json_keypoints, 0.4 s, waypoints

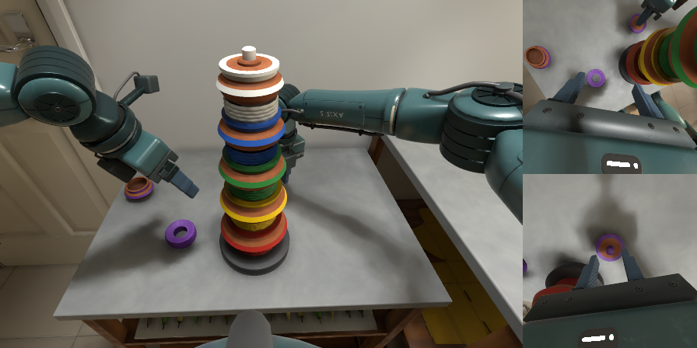R 563 -55 61, 3 2 -100, 50 -87 0, 42. L 437 138 195, 32 -26 -91, -61 -79 2, 85. Base. Camera 113 -3 492, 74 -3 -67, -4 -100 0
{"right": {"points": [559.0, -56.8, 181.4, 547.6, -28.2, 61.4, 578.2, -81.6, 61.5]}, "left": {"points": [399.4, 169.8, 304.6, 405.1, 96.8, 195.9, 469.3, 179.9, 194.3]}, "base": [0.0, 0.0, 0.000]}

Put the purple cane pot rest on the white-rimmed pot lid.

{"right": {"points": [559.0, -56.8, 181.3, 547.6, -28.2, 61.3, 578.2, -81.6, 61.4]}, "left": {"points": [420.3, 184.8, 150.4, 428.0, 119.3, 37.2, 480.6, 210.2, 36.9]}}
